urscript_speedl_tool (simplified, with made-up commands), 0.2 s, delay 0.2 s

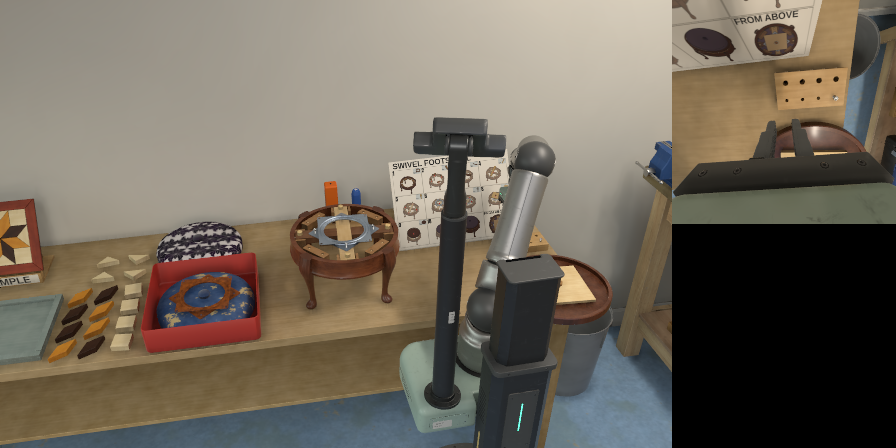R 530 1097 1713, 0 100 -1, 99 1 14, 21. Base. Camera 1224, -2 53 85, 100 5 0

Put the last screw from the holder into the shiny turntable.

speedl(in_tool([0.017, 0.189, 0.118, 0.00, 0.00, 0.00]), a=5)
rq_move(206)
set_base([0.000, 0.000, 0.00])
